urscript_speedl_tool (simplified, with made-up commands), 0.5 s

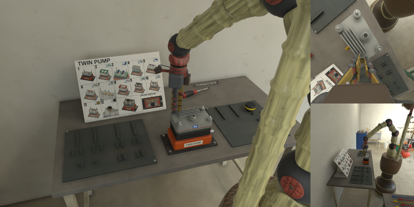R 87 609 810, 0 100 0, -29 0 -96, 12. Base. Camera 1582, 0 59 81, 100 0 0

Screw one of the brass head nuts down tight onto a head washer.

speedl(in_tool([0.000, 0.000, 0.000, 0.00, 0.00, 0.00]), a=5)
rq_move(213)
set_base([0.000, 0.000, 0.000])
